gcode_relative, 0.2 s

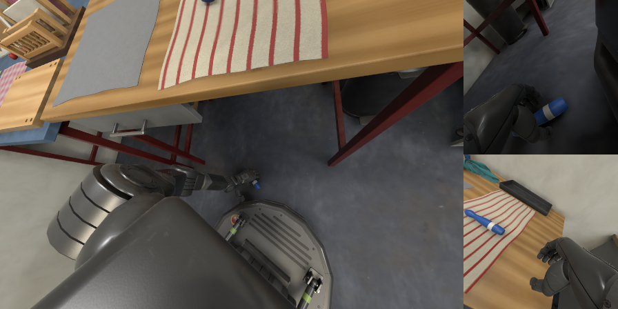R 600 47 913, -9 14 -99, 85 52 0, 42, tips 15 18 124, 21 75 126, 4 75 126, -12 76 122, -27 78 109. L 266 268 33, -6 -6 -100, -94 34 3, 56, tips 15 -11 124, 21 -82 125, 4 -82 125, -13 -83 122, -28 -85 109. Base. Head 40 49. Camera 296 51 982, 3 42 -91, 55 -76 -33

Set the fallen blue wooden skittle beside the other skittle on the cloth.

T2 G91 G1 X-0.1 Y0.2 Z-10.6 A0.0 B0.0 C0.0 S55.3
